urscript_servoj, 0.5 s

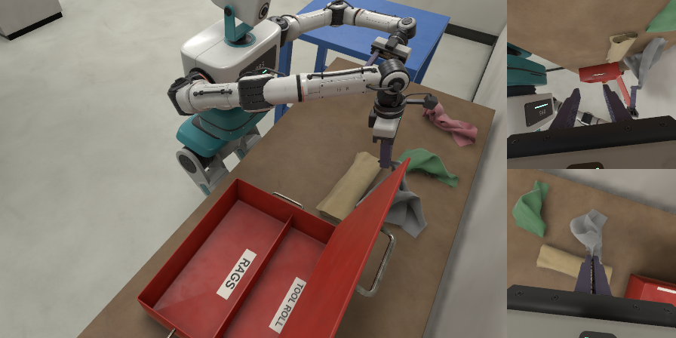R joints 120 6 -111 44 117 -88 24, 632 -92 209, 22 4 -97, 18 -98 0, 4. L joints 80 74 -71 85 155 -87 -79, 436 258 192, -6 -94 -34, 100 -6 0, 50. Torso joints 286. Base. Camera 704 -803 904, -38 53 -76, 81 59 1
servoj([2.0912, 0.1097, -1.9452, 0.7667, 2.0505, -1.5316, 0.4221]) # right
rq_move(248) # right
servoj([1.3930, 1.2852, -1.2451, 1.4781, 2.7125, -1.5112, -1.3858]) # left
rq_move(156) # left
set_torso([0.286])
set_base([0.000, 0.000, 0.0000])

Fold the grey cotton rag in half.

servoj([2.2713, 0.1026, -1.9348, 0.8323, 2.0845, -1.5643, 0.5412]) # right
rq_move(251) # right
set_base([0.000, 0.000, 0.0003])
